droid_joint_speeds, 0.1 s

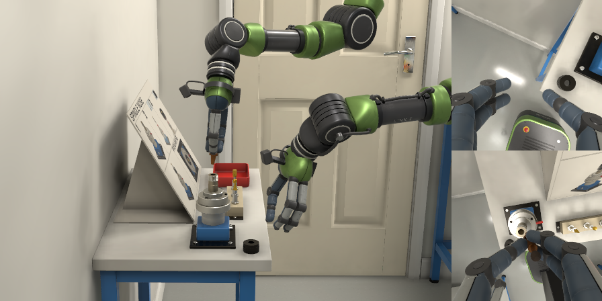R joints -23 28 67 31 -69 119, 627 60 211, 9 -2 -100, -21 -98 1, 0, tips 0 -7 145, 12 8 147, -12 10 147. L joints 5 -5 91 36 -65 80, 517 221 102, 34 16 -92, 23 -97 -8, 42, tips 0 30 145, 12 -29 146, -12 -29 146. Torso joints 813. Base. Camera 789 1486 626, -13 -95 -28, -99 13 0

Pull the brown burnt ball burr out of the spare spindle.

[0.14, -0.40, 0.47, -0.13, 0.05, -0.11, 1.00, 0.000, 0.000, 0.000, 0.000, 0.000, 0.000, 0.000, 0.000, 0.000, -0.09, -0.01, 0.19, -0.08, -0.09, 0.20, 0.67, 0.000, 0.000, 0.000, 0.000, 0.000, 0.000, 0.000, 0.000, 0.000, 0.000, 0.000, 0.000, 0.00]
